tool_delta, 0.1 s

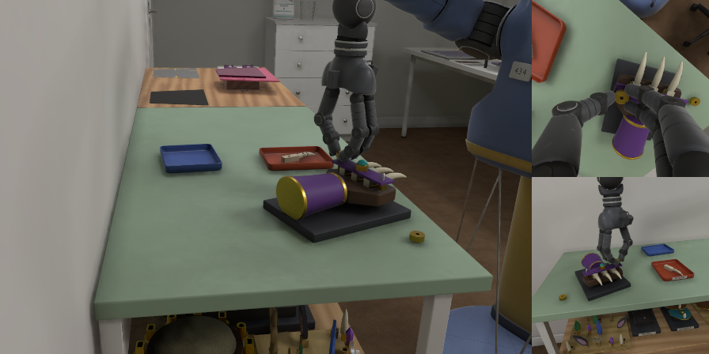R 158 300 997, 0 100 0, 66 0 -75, 14, tips 0 -19 176, 15 17 178, -15 17 178. Camera 1225, 1 34 94, 100 -3 0

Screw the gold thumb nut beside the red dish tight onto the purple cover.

R501500500500501545487t500508497i500494498m500493498
